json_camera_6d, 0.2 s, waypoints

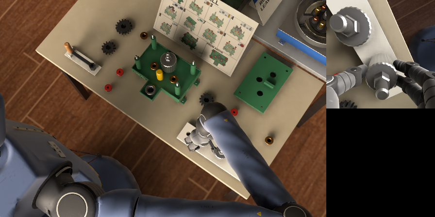R 162 129 1700, 4 28 96, -92 39 -7, 44, tips 0 -34 176, 15 33 178, -15 32 178. Base. Camera 2509, -5 -27 -96
{"arm": {"position": [0.162, 0.129, 1.700], "rotation": [0.391, 0.880, -0.269, -0.920, 0.387, -0.071], "gripper": 0.044, "thumb": [0.000, -0.034, 0.176], "index": [0.015, 0.033, 0.178], "middle": [-0.015, 0.032, 0.178]}, "base": [0.000, 0.000, 0.000]}

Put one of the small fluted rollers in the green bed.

{"arm": {"position": [0.162, 0.127, 1.694], "rotation": [0.391, 0.881, -0.268, -0.920, 0.387, -0.070], "gripper": 0.030, "thumb": [0.000, -0.011, 0.169], "index": [0.015, 0.015, 0.173], "middle": [-0.015, 0.015, 0.173]}, "base": [0.000, 0.000, 0.000]}
